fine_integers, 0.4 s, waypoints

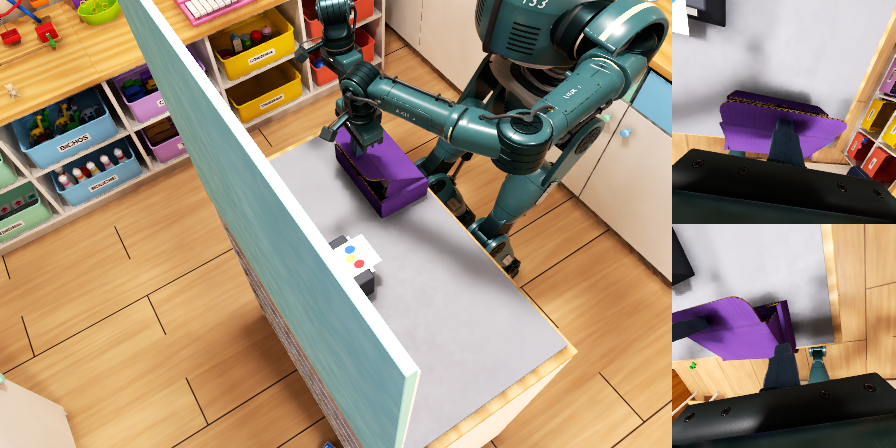R 425 -134 970, 4 25 -97, -2 -97 -25, 0. L 485 -3 960, 0 -11 -99, -2 -99 11, 0. Base. Camera 869 644 1859, -23 -48 -85, -85 52 -6
42518,-13390,96978,-28873,363,-506,0,48512,-252,95991,30346,-348,70,0,0,0,0

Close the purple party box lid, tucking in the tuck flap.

36885,-4486,92925,-28761,170,-6459,0,50151,-323,91709,30342,-348,68,0,2,-9,-3
